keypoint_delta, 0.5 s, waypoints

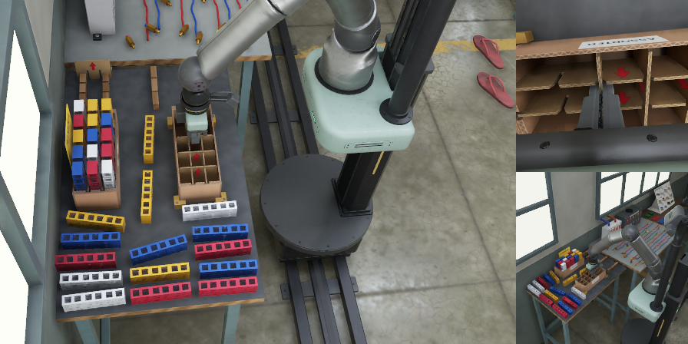R -45 1202 942, 0 100 0, 15 0 -99, 2. Base. Camera 2093, 8 81 57, 100 -9 0

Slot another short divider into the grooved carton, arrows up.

R500503499499501516502501489 B500500500
